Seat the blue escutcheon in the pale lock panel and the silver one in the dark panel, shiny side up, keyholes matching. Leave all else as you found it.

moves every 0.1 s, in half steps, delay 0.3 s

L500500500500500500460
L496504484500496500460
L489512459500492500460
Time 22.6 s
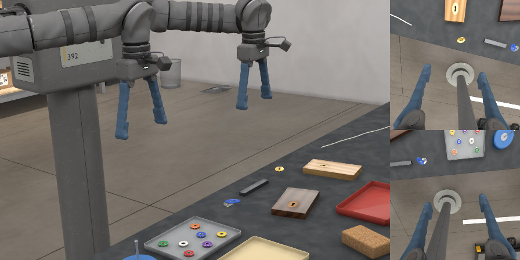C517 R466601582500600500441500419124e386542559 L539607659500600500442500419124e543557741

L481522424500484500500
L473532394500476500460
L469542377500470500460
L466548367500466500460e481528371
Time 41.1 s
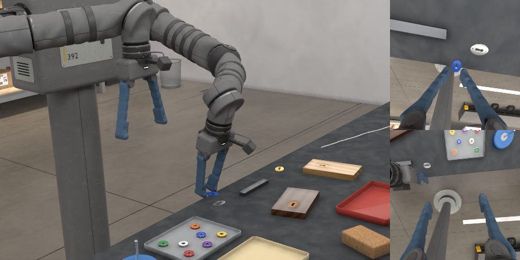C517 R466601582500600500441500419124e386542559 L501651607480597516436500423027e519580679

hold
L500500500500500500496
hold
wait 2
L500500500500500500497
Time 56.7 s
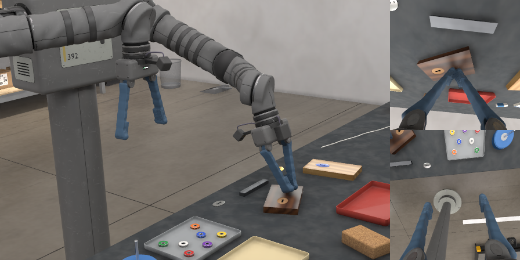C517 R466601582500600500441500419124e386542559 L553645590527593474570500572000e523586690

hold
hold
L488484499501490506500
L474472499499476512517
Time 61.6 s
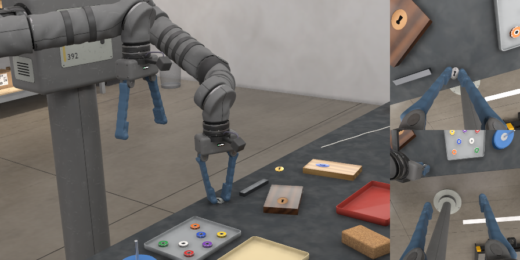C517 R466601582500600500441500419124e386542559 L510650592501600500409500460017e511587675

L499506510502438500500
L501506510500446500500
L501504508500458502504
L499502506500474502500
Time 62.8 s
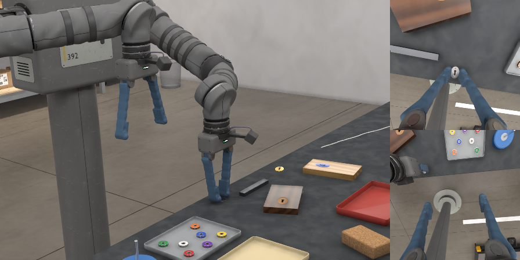C517 R466601582500600500441500419124e386542559 L510650594500600500437500422014e514587678

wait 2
L502504500500494500500
L502508500500490500500
L502510500500490500500
L502510500
L500506504
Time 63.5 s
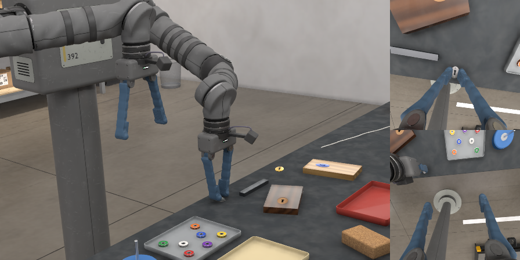C517 R466601582500600500441500419124e386542559 L510650594500600500437500422014e514587678

L499504510500502500500
L494504521500504500500
L489504527500508500500
L483506530500508500500
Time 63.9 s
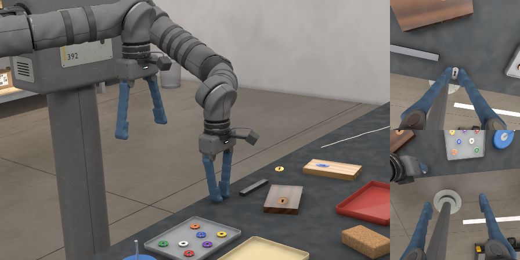C517 R466601582500600500441500419124e386542559 L510650594500600500440500420014e513587678

L479506529
L479506525
L480506518502502502500
L486506514
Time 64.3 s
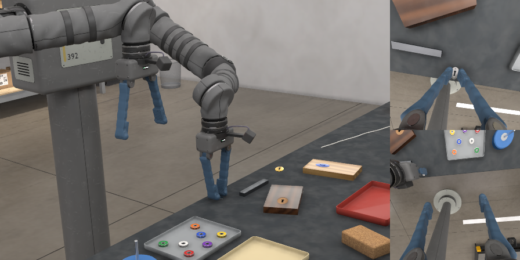C517 R466601582500600500441500419124e386542559 L508650598501600500437500423014e515589681

L489506509
L493504507
hold
hold
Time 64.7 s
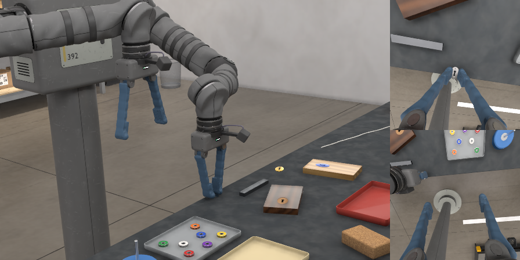C517 R466601582500600500441500419124e386542559 L506650601500600500436500423014e517590683

hold
hold
L498504502
L496504504
L495504505
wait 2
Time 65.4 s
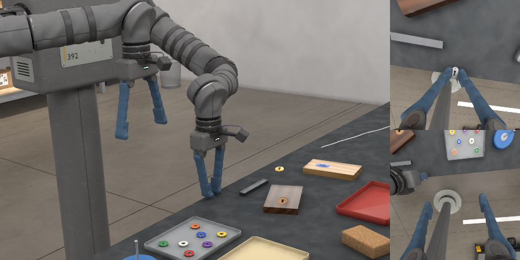C517 R466601582500600500441500419124e386542559 L505650601500600500436500423014e517590684

hold
hold
L500502500
L500500500
L500496500498500500512
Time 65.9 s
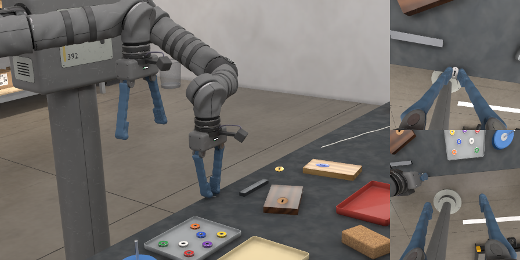C517 R466601582500600500441500419124e386542559 L504650602500600500436500423014e517590684

L500494500
L500492500500500500500
L498492502505500505500
L495492507509500511500
L489494511512500515500
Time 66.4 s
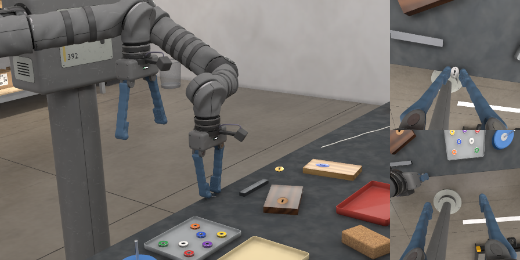C517 R466601582500600500441500419124e386542559 L504650602500600500436500423026e517590684

L486496514514500516500
L482498514516500518500
L482500514516500520500
L485502512516500518500
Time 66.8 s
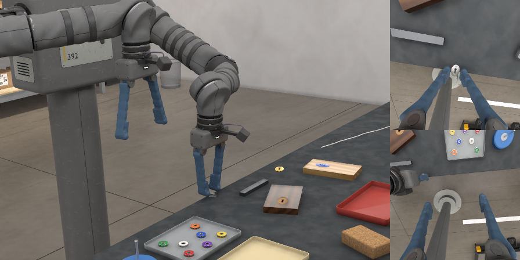C517 R466601582500600500441500419124e386542559 L503649603495600505436500423026e517588683

L489504511514500516500
L493508507510500513500
L496512502
L500512500
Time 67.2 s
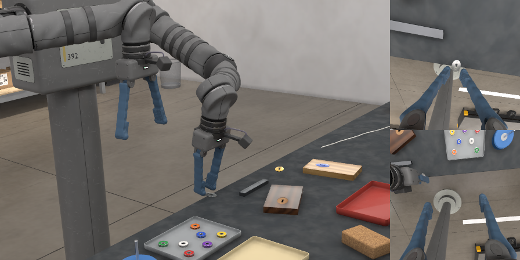C517 R466601582500600500441500419124e386542559 L501649605484598513436500423026e516587680

L500512500
hold
hold
L500502500
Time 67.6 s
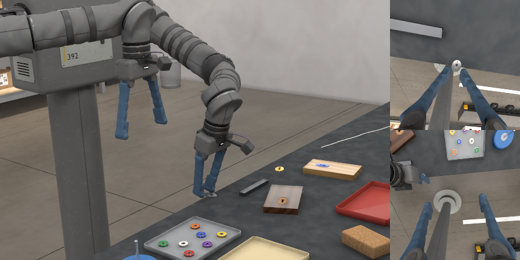C517 R466601582500600500441500419124e386542559 L500651606480597516436500423026e515587678

hold
hold
L500502500500500500497
hold
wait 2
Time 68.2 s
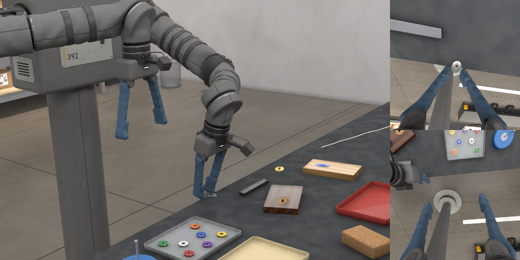C517 R466601582500600500441500419124e386542559 L500651606480597516436500423026e514587679

L500500500500500500497
hold
hold
hold
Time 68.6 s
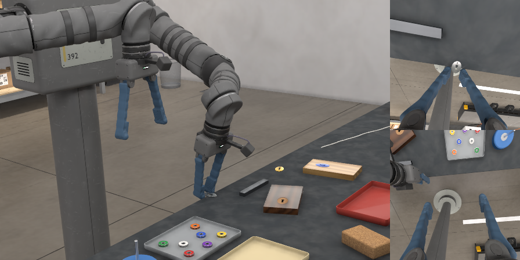C517 R466601582500600500441500419124e386542559 L500652606480597516436500423021e514587679

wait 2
L500496500
L500492500
L502486500
L504480498
L513470490
L524458483500496498500
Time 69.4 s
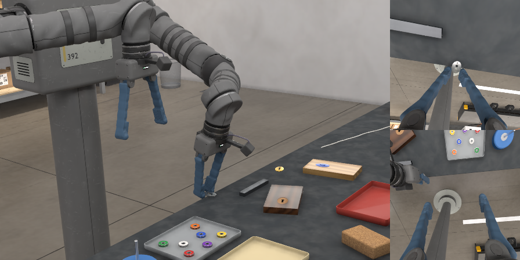C517 R466601582500600500441500419124e386542559 L500651606480597516436500423020e514587679

L541452469498476496500e507470487
L554448459493452493500
L563456454491432491500
L565462454487422491500
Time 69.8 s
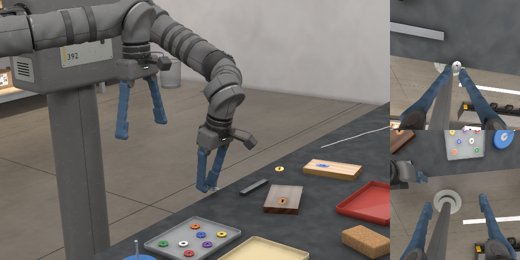C517 R466601582500600500441500419124e386542559 L502646604480597516437500423020e515584678

L565472454487418495500
L563480456486416498500
L561484457484414502500
L562488458484414504500
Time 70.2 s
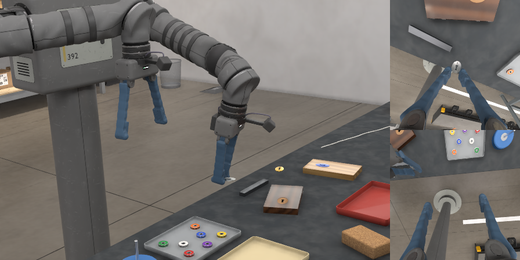C517 R466601582500600500441500419124e386542559 L512639597481598504468498405020e518579677

L562492458485414508500
L560496459483416512500
L560500459484416514500
L558502461484418518500
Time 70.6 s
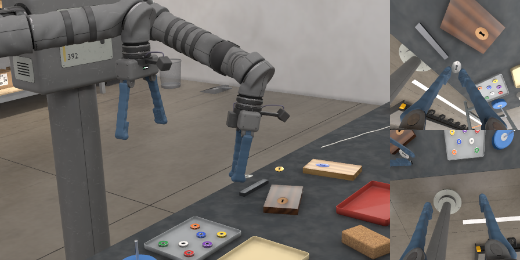C517 R466601582500600500441500419124e386542559 L522636590482598488515490402020e521578680

L556504461482418522500
L556508463483418524500
L556514463481420528500
L554518463481424530500
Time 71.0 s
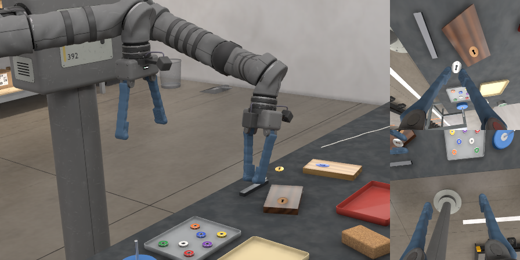C517 R466601582500600500441500419124e386542559 L531636584483594472559486420020e523578683

L549520468483432530500
L539522473487444526500
L528526481490462517500
L520526486
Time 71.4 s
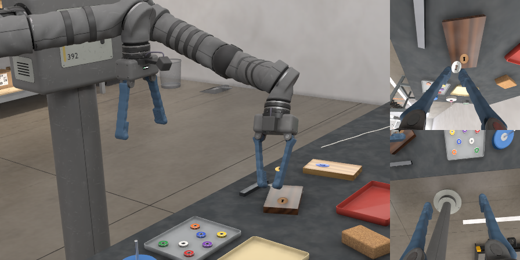C517 R466601582500600500441500419124e386542559 L540638578485588456589492454020e523581685

L513524492
L505518495
hold
L500504500500500500500
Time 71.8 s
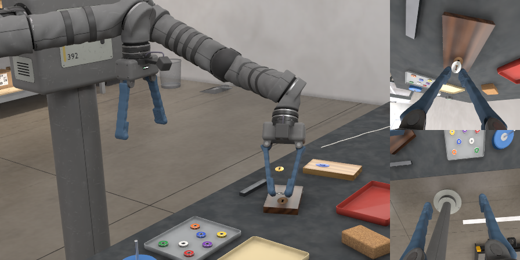C517 R466601582500600500441500419124e386542559 L545642575486584448596500474020e522584685

hold
hold
hold
L502504500500498500500
L502506500500496500500
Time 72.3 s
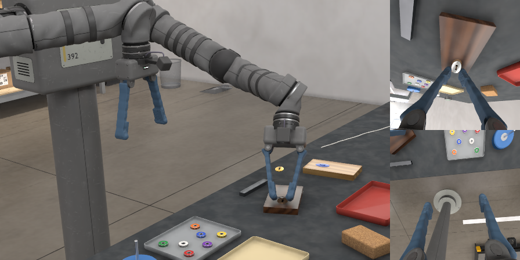C517 R466601582500600500441500419124e386542559 L546644574486584448597500474020e521584684

L502508500
L502508500
hold
hold
L500502500
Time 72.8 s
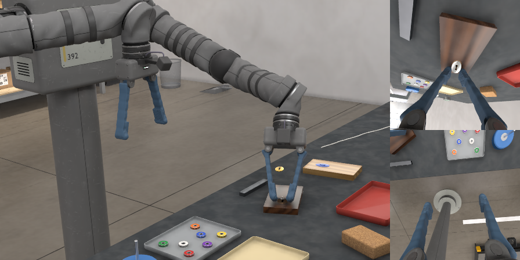C517 R466601582500600500441500419124e386542559 L546645574487584448597500476020e521584684

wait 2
L500500500498500500500
L500498500496500502500
hold
L498498502496500500504
hold
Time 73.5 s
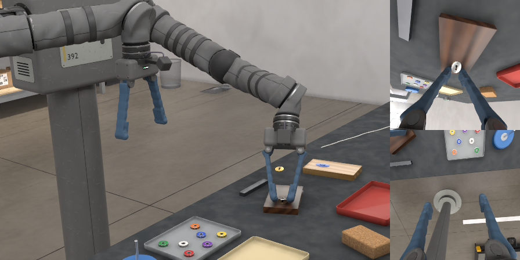C517 R466601582500600500441500419124e386542559 L546645574487584448597500476020e521585685

hold
hold
hold
hold
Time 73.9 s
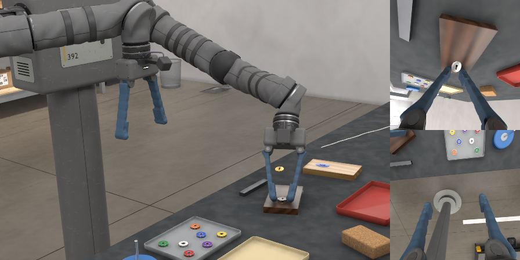C517 R466601582500600500441500419124e386542559 L546645574487583446597500476024e521586686

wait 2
L500496500
L500494500500500500484
L502494504
L503496508
L503500512
L501502512
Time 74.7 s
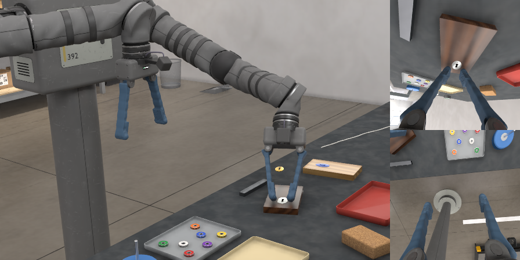C517 R466601582500600500441500419124e386542559 L546644575487583446597500476024e521586686

hold
L501504506
L500504502
hold
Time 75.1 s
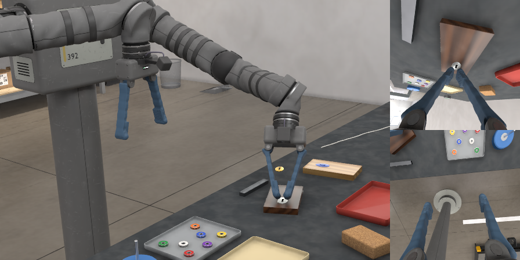C517 R466601582500600500441500419124e386542559 L546644576487583446597500476007e522586688

L502504500
L500504500
L500504500
hold
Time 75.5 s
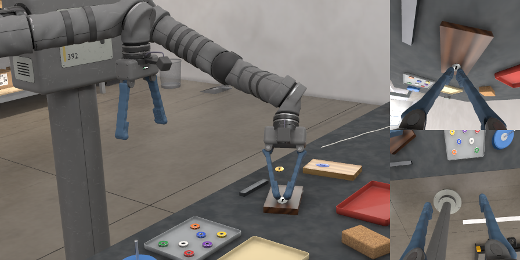C517 R466601582500600500441500419124e386542559 L546645577487583446597500476007e522587689

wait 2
L500490500
L498474502500500500540
L497440506500500500540
L493414511500500500540
L489412513500500500540e546440533
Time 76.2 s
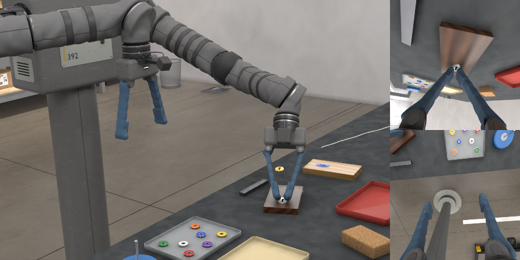C517 R466601582500600500441500419124e386542559 L546645577487583446597500476007e522587689

L486426514500500500540e561400535
L488444518502500502525e563376535
L490456521e550378530
L493458525e537388526
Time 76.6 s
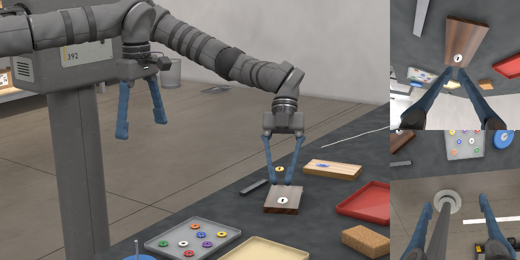C517 R466601582500600500441500419124e386542559 L545634578487583446597499476025e526583692

L489446529e532376528
L482434534e526364531
L482434538e518372532
L484446536e511398527
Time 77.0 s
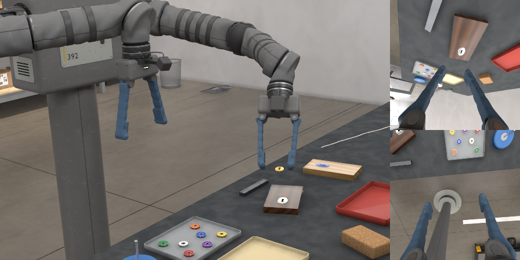C517 R466601582500600500441500419124e386542559 L543625580487583446597499476050e535564697

L489466525e504436518
hold
hold
hold
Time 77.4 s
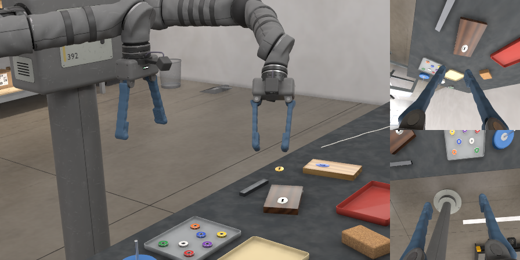C517 R466601582500600500441500419124e386542559 L540615586487583446597499476050e539544702

L500498500
hold
hold
hold
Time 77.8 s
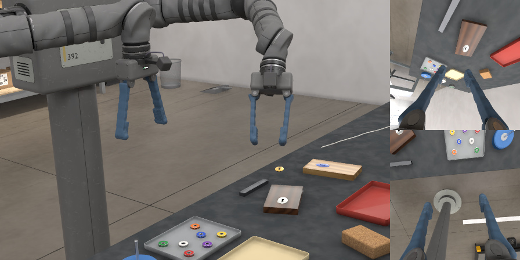C517 R466601582500600500441500419124e386542559 L540613587487583446597500476050e539540703

hold
hold
hold
hold
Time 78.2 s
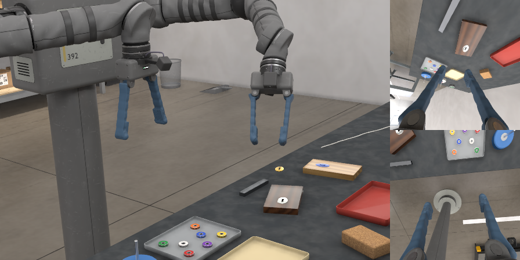C517 R466601582500600500441500419124e386542559 L540613587487583446597500476050e539540703

hold
hold
hold
hold
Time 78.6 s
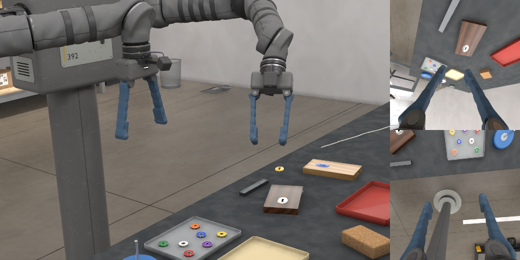C517 R466601582500600500441500419124e386542559 L540613587487583446597500476050e539540703

done
